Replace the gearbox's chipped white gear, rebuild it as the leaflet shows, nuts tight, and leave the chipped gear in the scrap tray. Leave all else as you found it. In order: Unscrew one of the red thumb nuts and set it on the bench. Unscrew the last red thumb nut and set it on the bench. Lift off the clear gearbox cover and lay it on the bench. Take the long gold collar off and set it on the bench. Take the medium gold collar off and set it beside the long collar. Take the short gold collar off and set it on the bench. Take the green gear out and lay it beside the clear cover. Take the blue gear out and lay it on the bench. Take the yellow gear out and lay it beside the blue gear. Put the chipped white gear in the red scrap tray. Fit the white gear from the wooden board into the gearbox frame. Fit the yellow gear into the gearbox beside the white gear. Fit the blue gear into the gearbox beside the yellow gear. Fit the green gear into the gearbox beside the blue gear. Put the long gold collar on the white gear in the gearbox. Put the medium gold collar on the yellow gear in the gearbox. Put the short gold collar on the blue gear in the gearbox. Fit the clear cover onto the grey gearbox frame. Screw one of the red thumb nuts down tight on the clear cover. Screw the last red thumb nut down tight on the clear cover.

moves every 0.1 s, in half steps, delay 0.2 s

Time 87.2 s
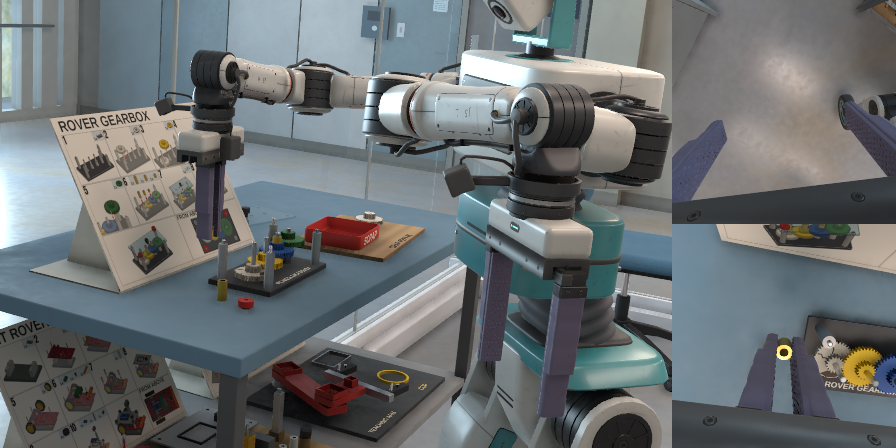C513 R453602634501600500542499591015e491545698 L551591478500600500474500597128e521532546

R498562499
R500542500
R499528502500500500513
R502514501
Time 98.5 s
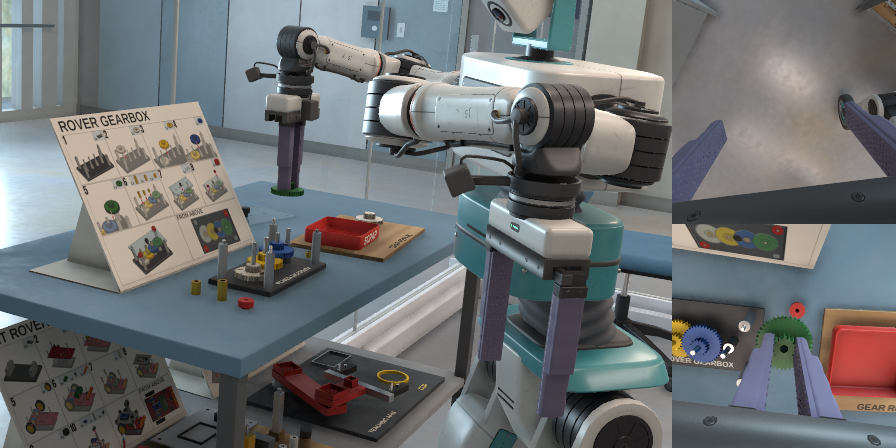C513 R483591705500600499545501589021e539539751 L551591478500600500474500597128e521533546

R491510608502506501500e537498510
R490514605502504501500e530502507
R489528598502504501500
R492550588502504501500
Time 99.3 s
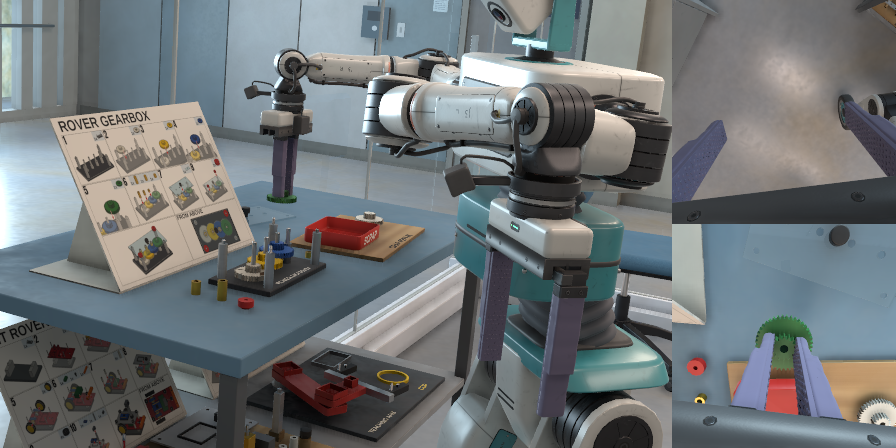C513 R479607745500600499550500587021e554537754 L551591478500600500474500597128e521533546

R499548497
R501530498500500500513
R501514498
hold
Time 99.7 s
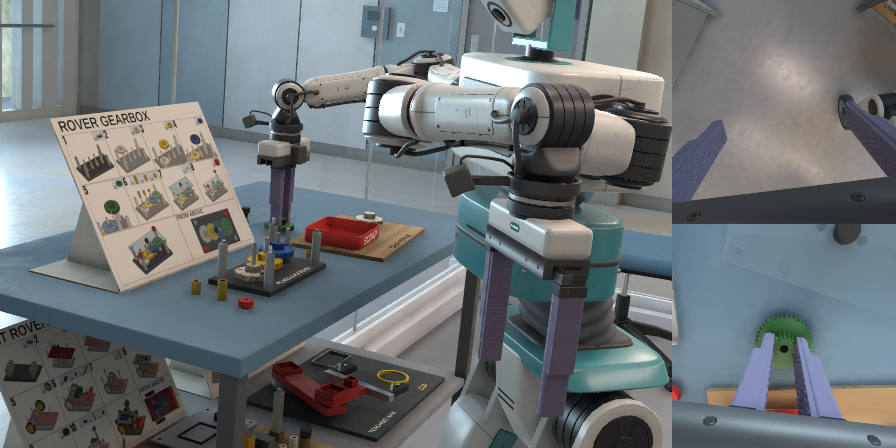C513 R479620747500600500550500586021e552537754 L551591478500600500474500597128e521533546

hold
hold
R500500500
hold
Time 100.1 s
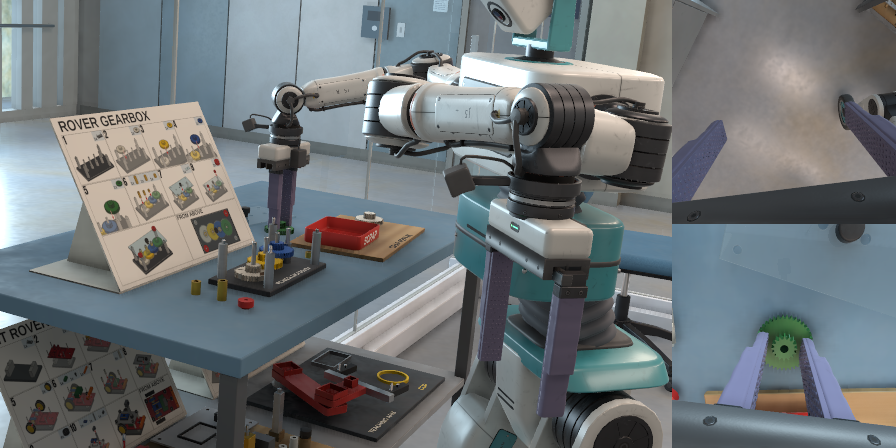C513 R479621747500600500550500586034e552537754 L551591478500600500474500597128e521533546

hold
R500484500
R501464498
R499436493
R500416482
R501416460
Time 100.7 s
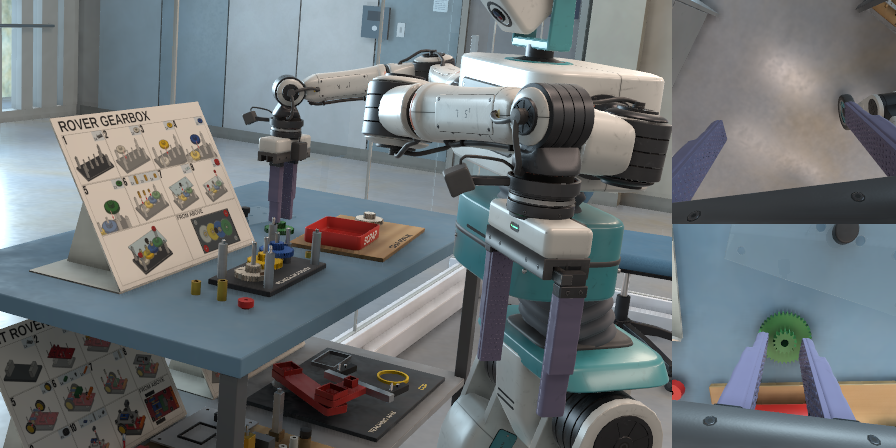C513 R479616746500600500550500586034e553537754 L551591478500600500474500597128e521533546

R502430436500498500500
R501456415500496500500
R502478404501496498500
R502492397499496497500
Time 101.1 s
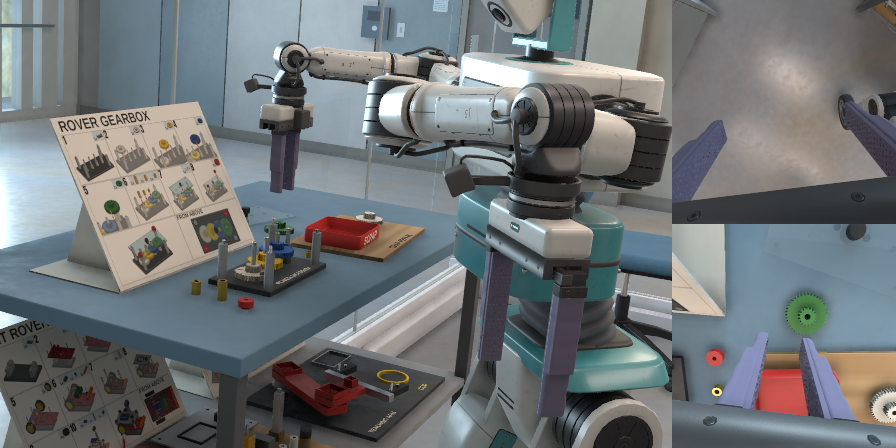C513 R479599735499600500550500587034e553537754 L551591478500600500474500597128e521533546

R502500397498496499500
R503502398498496499500
R503500398498496499500
R502500397498496499500
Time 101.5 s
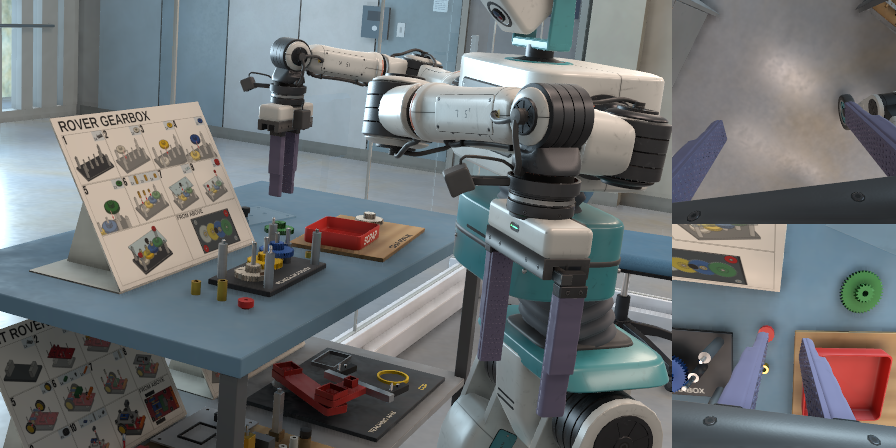C513 R480597713500600501547500588034e545538752 L551591478500600500474500597128e521533546

R502500397500496500500e433506472 Le502500501
R503500398500496500500
R501498399497496501500
R502504404498496499500
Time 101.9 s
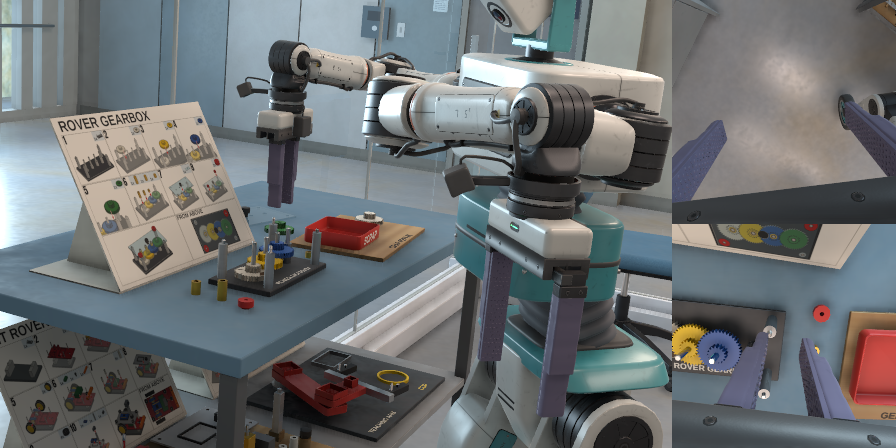C513 R481597690500600501544499590034e531541747 L551591478500600500474500597128e521533546

R503508416498496499500
R502516445
R500522475
R501516494
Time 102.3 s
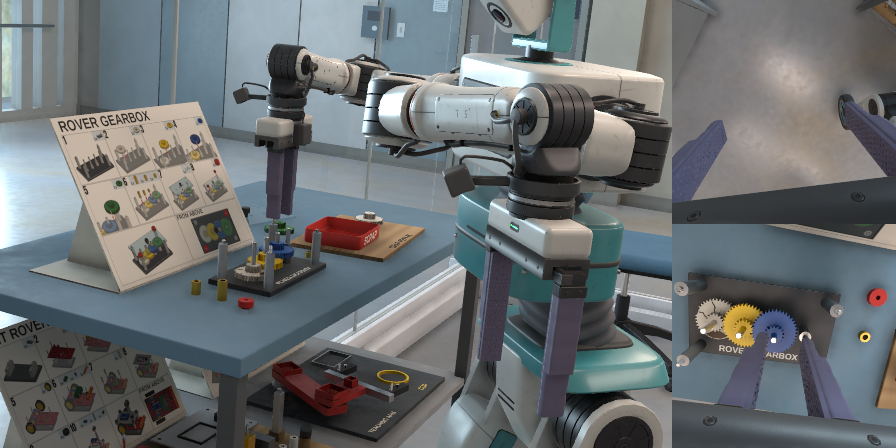C513 R481598670500600501542499591034e516542737 L551591478500600500474500597128e521533546

hold
hold
hold
R497512501e504494505
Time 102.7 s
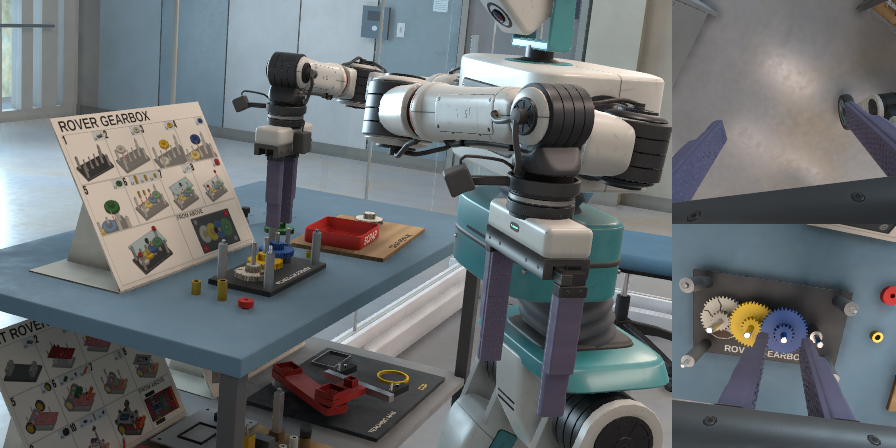C513 R482601669500600500542500591034e514543736 L551591478500600500474500597128e521533546

R498526499
R500538500
R500544500
R500534500
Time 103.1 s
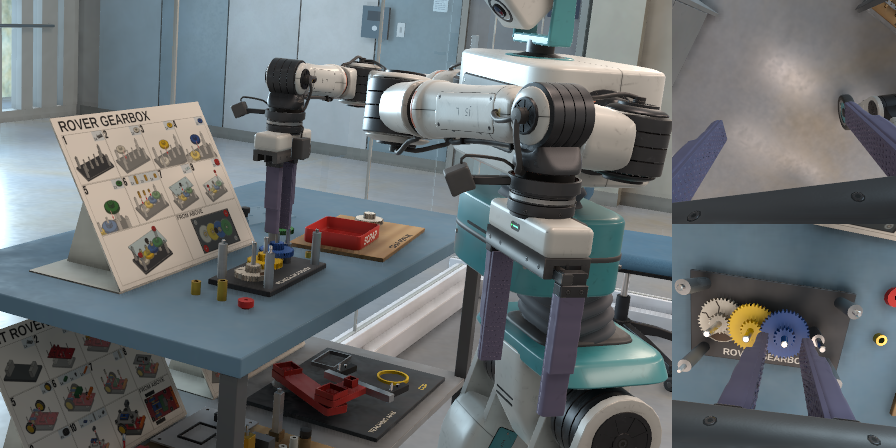C513 R481605669500600500542500591034e514543736 L551591478500600500474500597128e521532546

R500522500
R500510500
hold
hold
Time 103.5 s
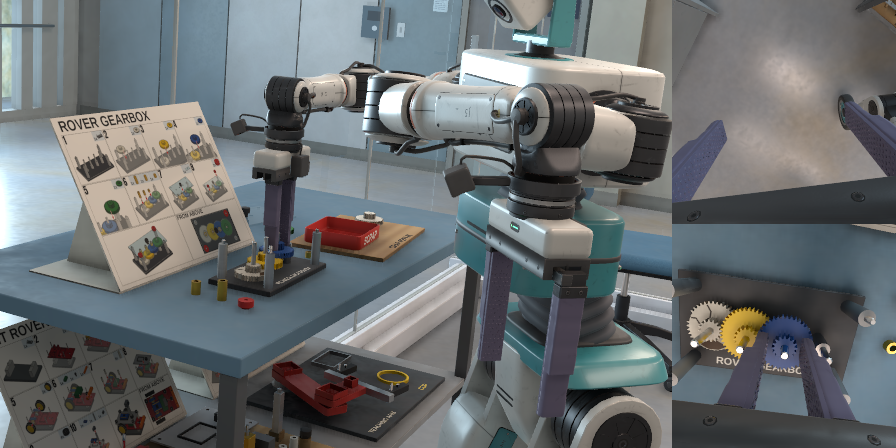C513 R481611669500600500542500591034e515545736 L551591478500600500474500597128e521532546

R500500500500500500466
hold
hold
hold
hold
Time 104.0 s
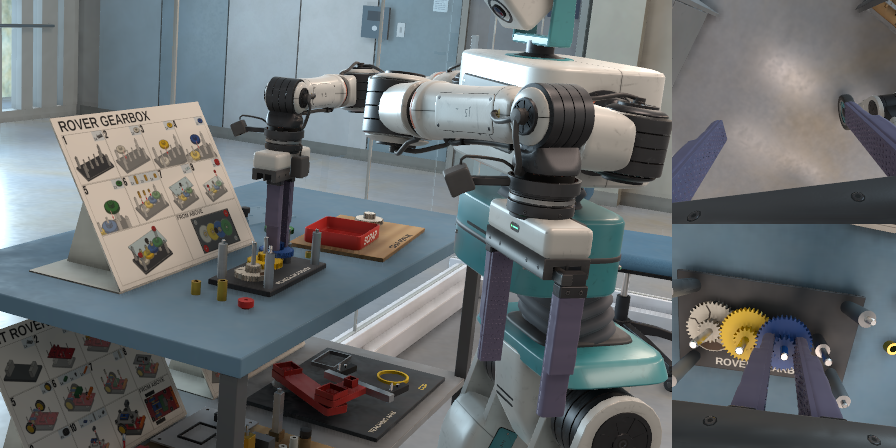C513 R481612669500600500542500591022e515545736 L551591478500600500474500597128e521532546

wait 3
R500488500
R500474500
R500458500
R500446500
R500442500
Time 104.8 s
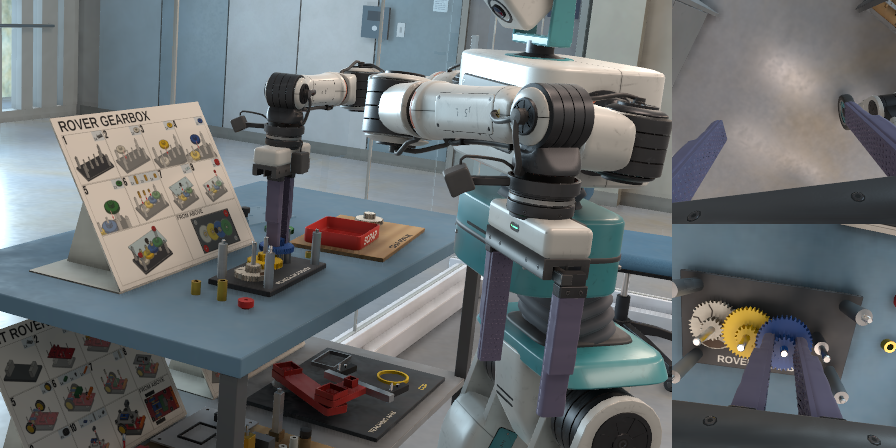C513 R481609669500600500542500591021e515545736 L551591478500600500474500597128e521532546

R497442496
R482448479
R463456458
R446478438
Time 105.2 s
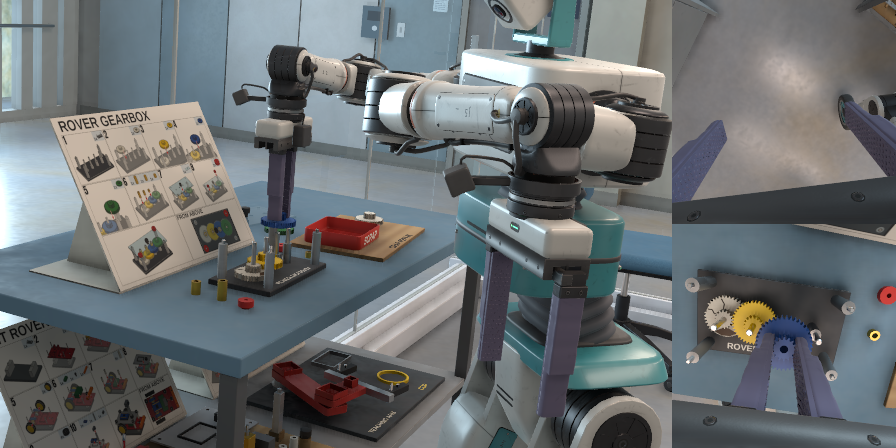C513 R481596668500600500542500591021e513542735 L551591478500600500474500597128e521532546

R435498426e439494426
R429506420e443494419
R430508418
R430508418
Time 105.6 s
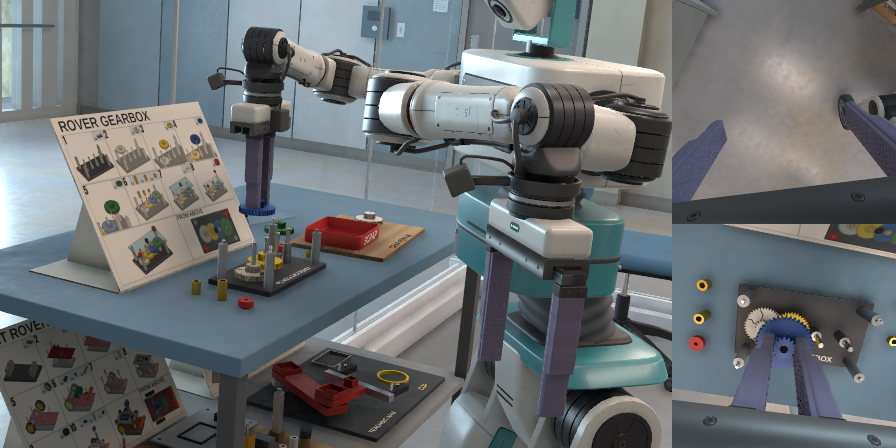C513 R470591656501600500542499591021e501540722 L551591478500600500474500597128e521532546

R427508419
R429510420
R429516420
R432532426
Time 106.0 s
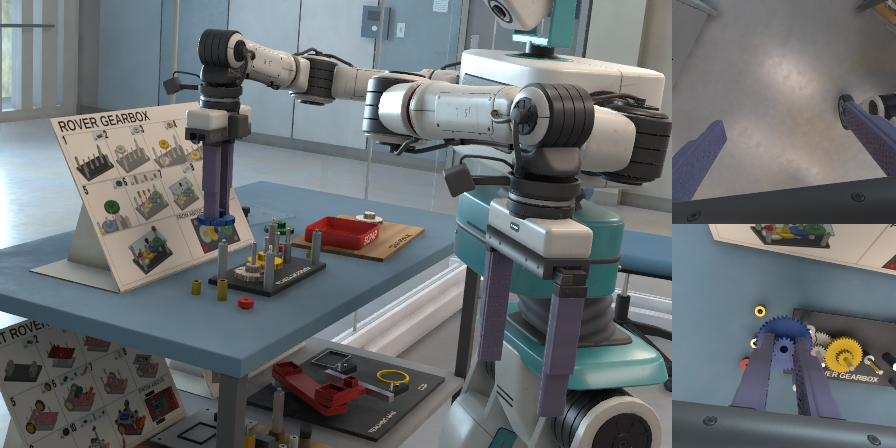C513 R455592638502600500542499591021e491539701 L551591478500600500474500597128e521532546

R439552435
R457576453
R474592473
R485586490
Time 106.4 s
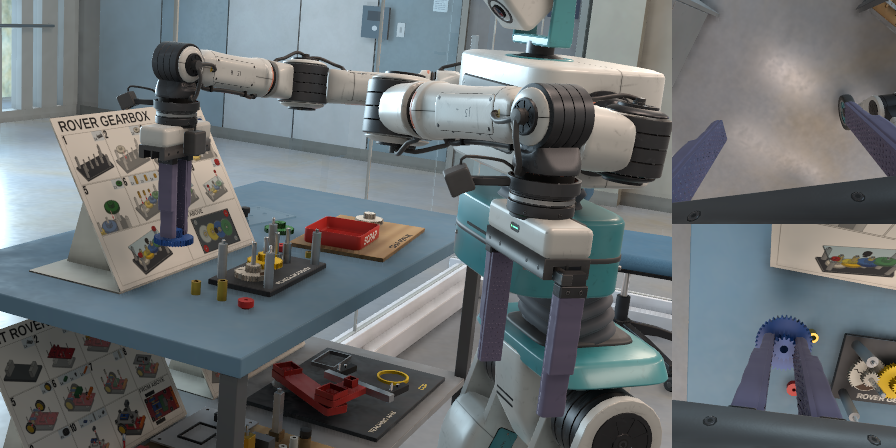C513 R441599621502600500542499591021e488540679 L551591478500600500474500597128e521532546

R495570497
R499550502
R499532502499500502513
R499516502
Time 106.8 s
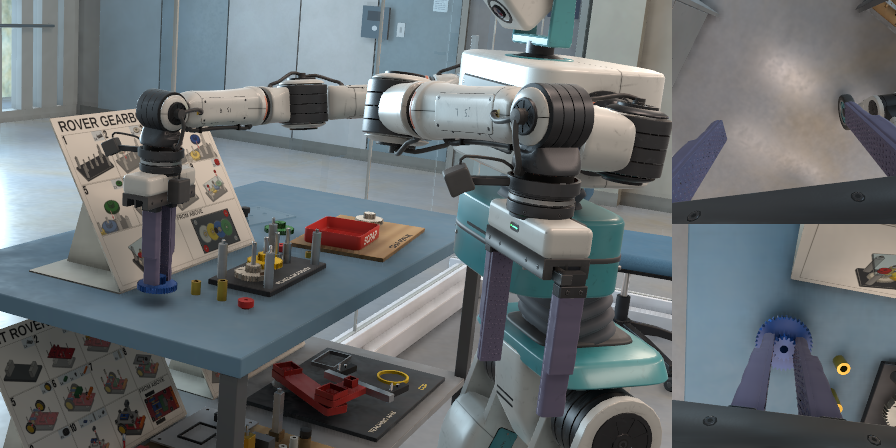C513 R437617618500600500542500591021e488548673 L551591478500600500474500597128e521532546

hold
hold
hold
hold
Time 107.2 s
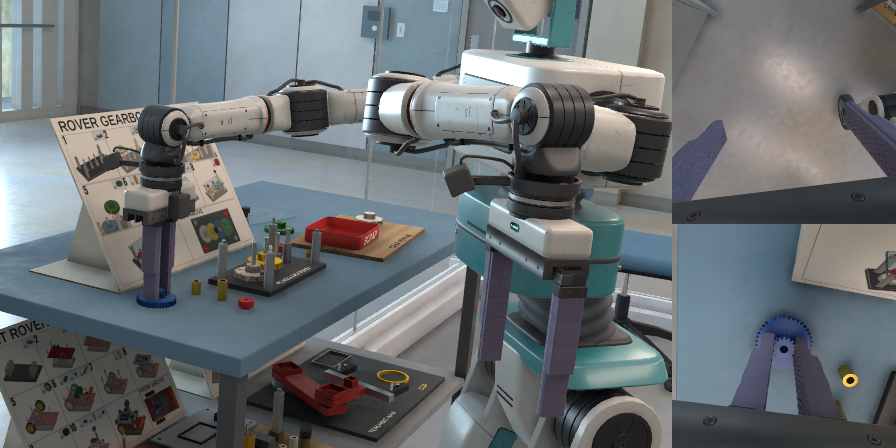C513 R437621618500600499542501591030e489550673 L551591478500600500474500597128e521532546

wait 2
R500482500
R500460500
R506432505
R515414515
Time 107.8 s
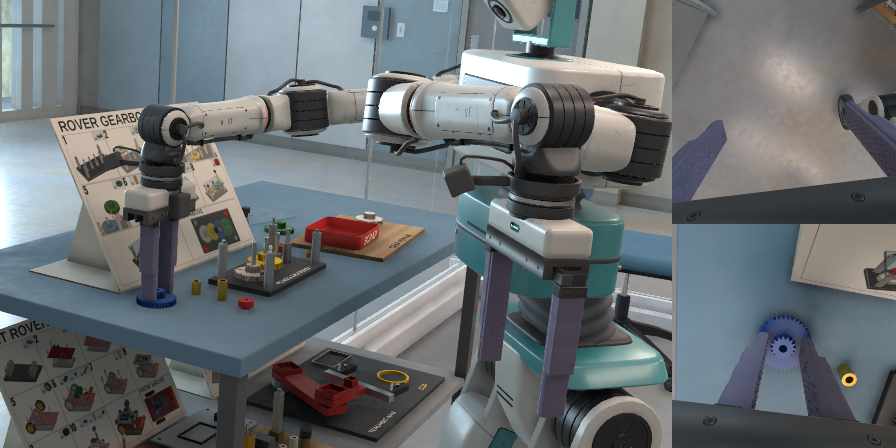C513 R437620618500600500542500591034e488550673 L551591478500600500474500597128e521532546

R531416532
R548432550
R562458564
R569480572
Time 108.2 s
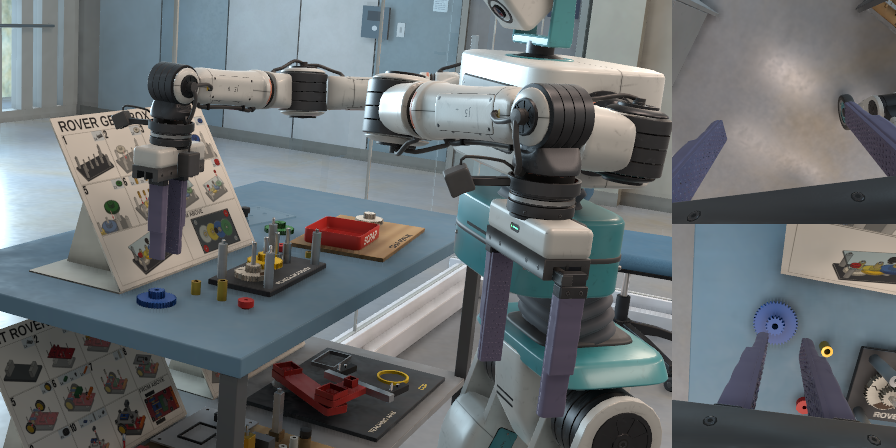C513 R441603621499600499542501591034e488542681 L551591478500600500474500597128e521532546

R574494575
R576500575
R575502577
R573504576
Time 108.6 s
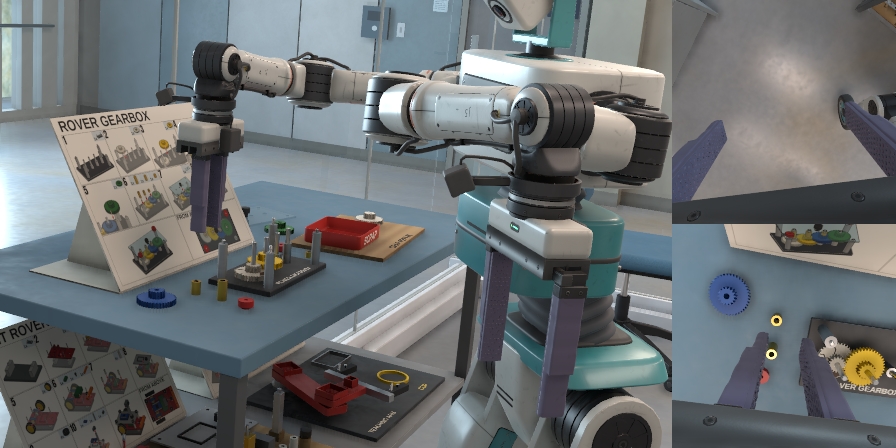C513 R455597637498600499542501591034e492541702 L551591478500600500474500597128e521532546

R571506571
R564508563
R541516542
R519524519
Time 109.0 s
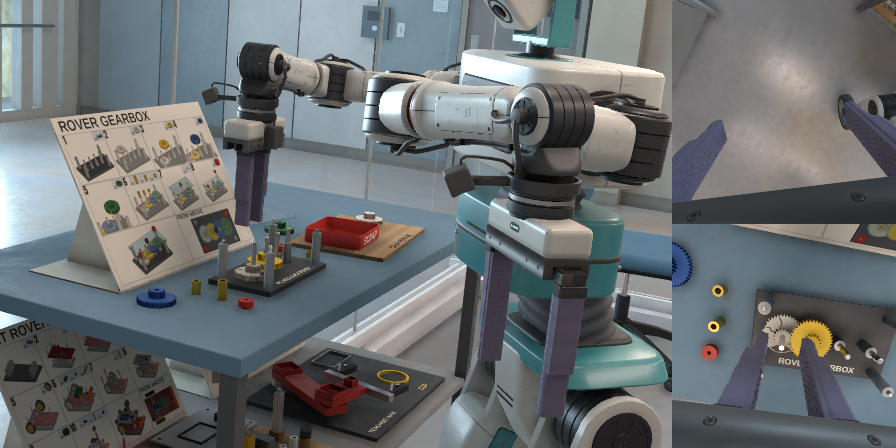C513 R471597653498600499542501591034e502542722 L551591478500600500474500597128e521532546

R506518505
hold
R500502500
hold
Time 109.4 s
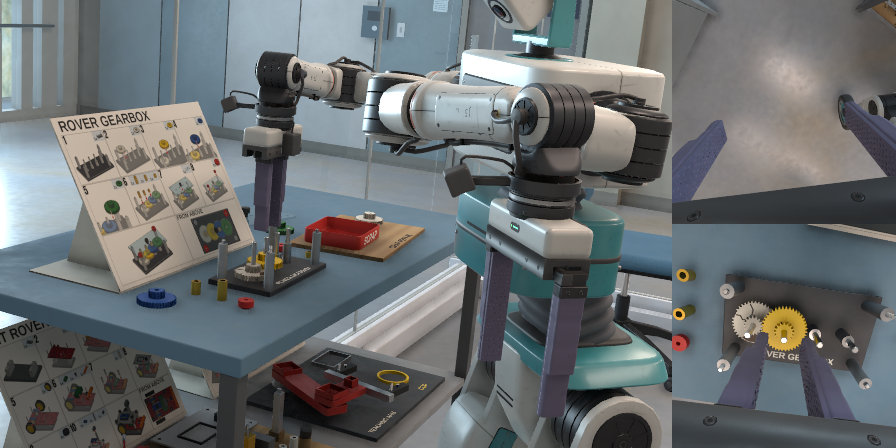C513 R477601659499600499542501591034e506544728 L551591478500600500474500597128e521532546

hold
hold
R500514500
R498532499
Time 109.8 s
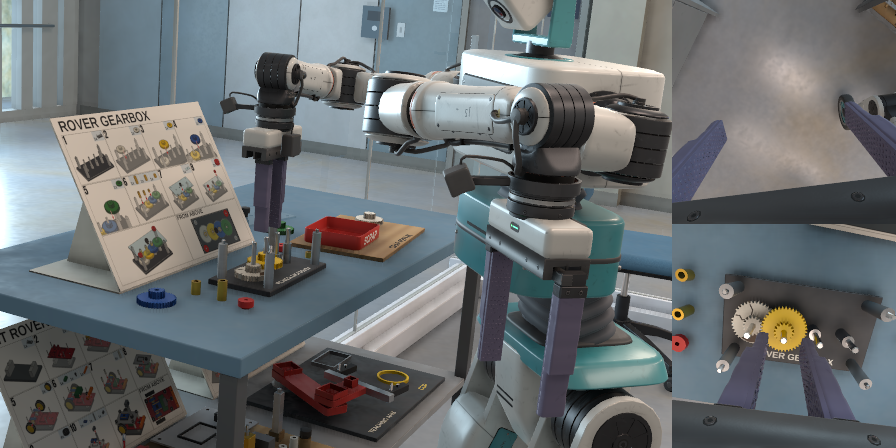C513 R477601659500600500542500591034e506544728 L551591478500600500474500597128e521532546

R500548500
R500554500
R500544500
R500528500
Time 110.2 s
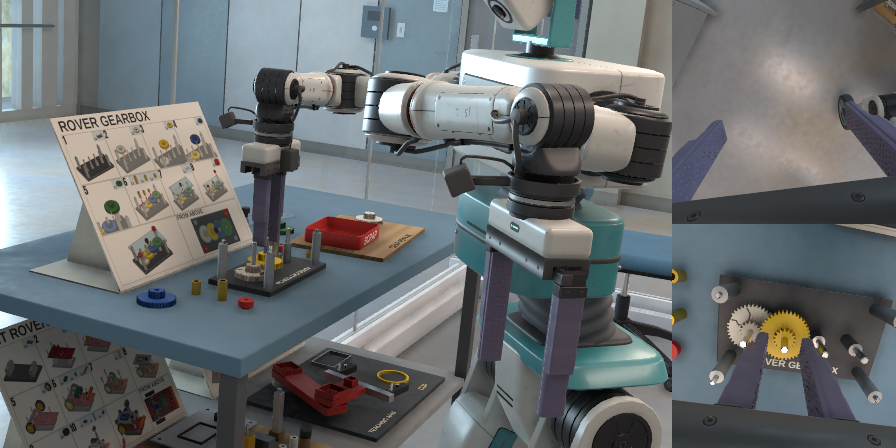C513 R477609659500600500542500591034e507546728 L551591478500600500474500597128e521532546

R500514500
hold
hold
R500500500500500500466
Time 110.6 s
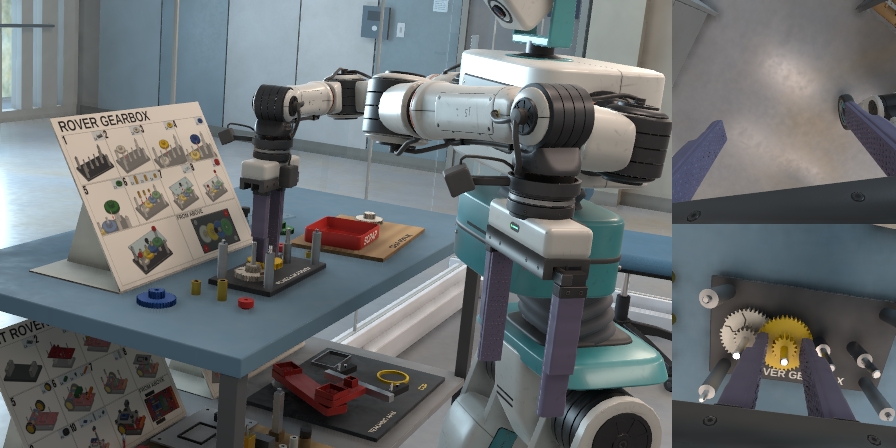C513 R477614659500600500542501591034e507548728 L551591478500600500474500597128e521532546

hold
hold
hold
hold
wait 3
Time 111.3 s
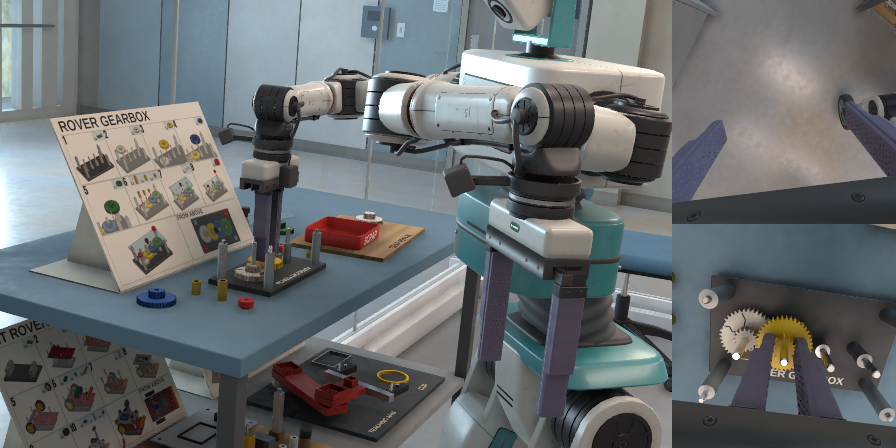C513 R477614659500600500542501591021e507548728 L551591478500600500474500597128e521532546

R500486500
R500468500
R500450500
R500438500
R500432500e495470497
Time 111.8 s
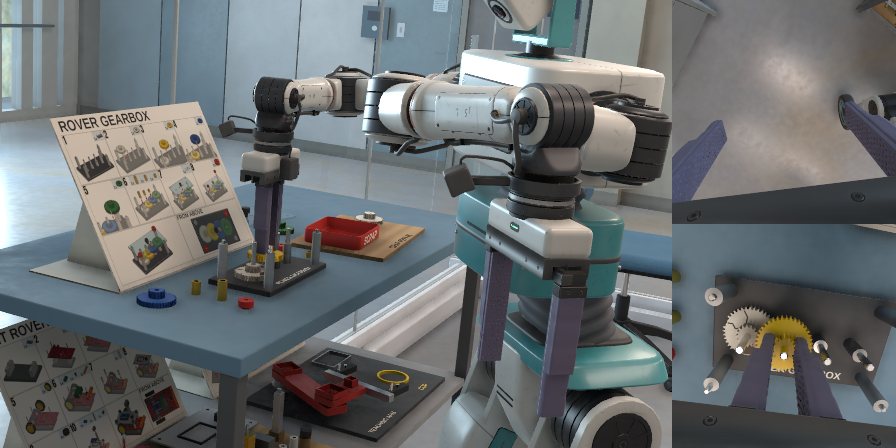C513 R477610659500600499542501591021e507547728 L551591478500600500474500597128e521532546

R498434495
R491444475
R481456450
R470478423
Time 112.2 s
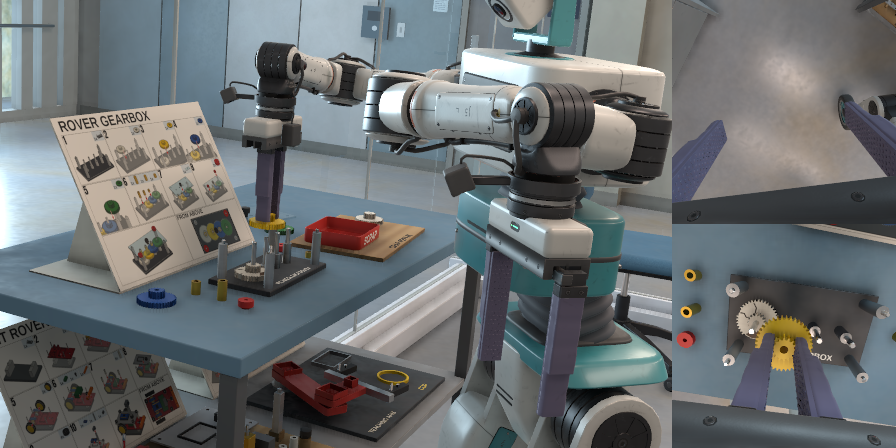C513 R477595658500600499542501591021e506542728 L551591478500600500474500597128e521532546

R462498408
R460508403
R460510403
R460512403
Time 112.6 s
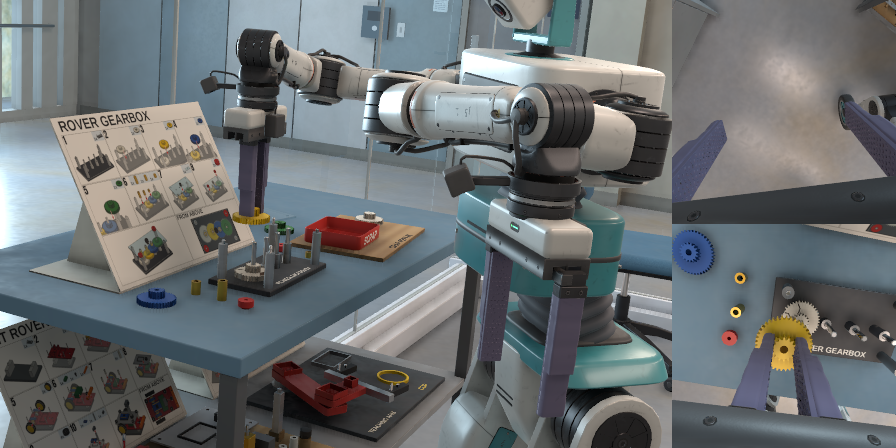C513 R470591641501600500542500591021e496540712 L551591478500600500474500597128e521532546

R460518403
R463534411
R466554422
R477578445
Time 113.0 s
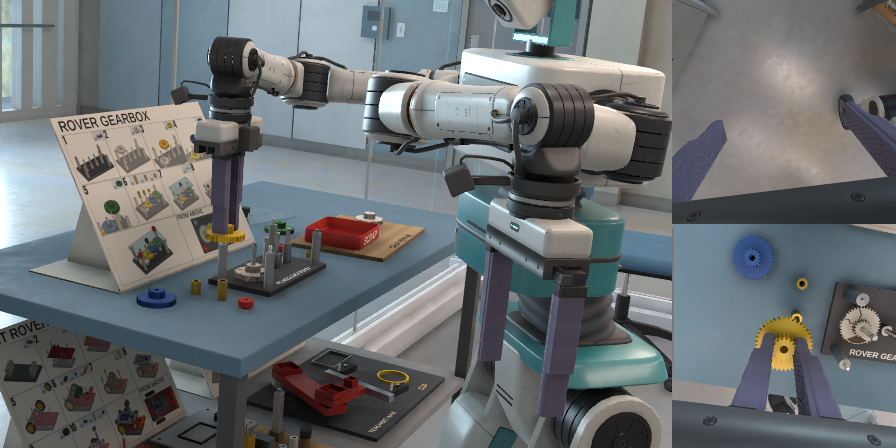C513 R462595619501600500542499591021e489540691 L551591478500600500474500597128e521532546

R487594468
R493586487
R496568498
R498546499
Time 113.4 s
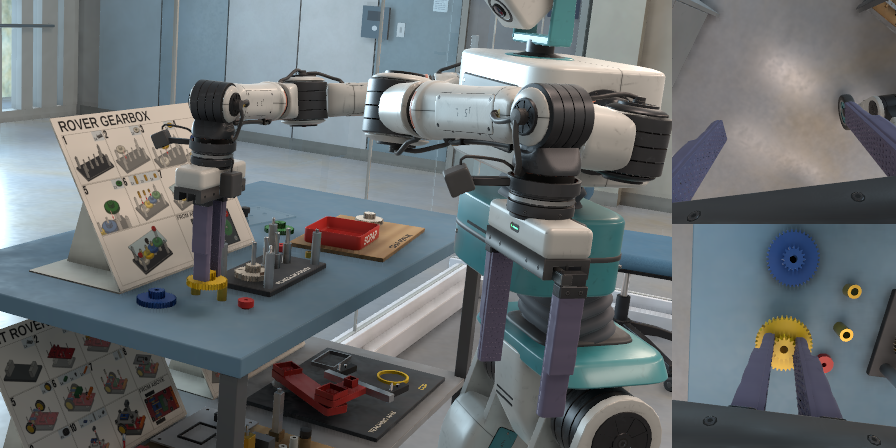C513 R458612609500600500542500591021e488547677 L551591478500600500474500597128e521532546

R499532502500498500513
R499516502
hold
hold
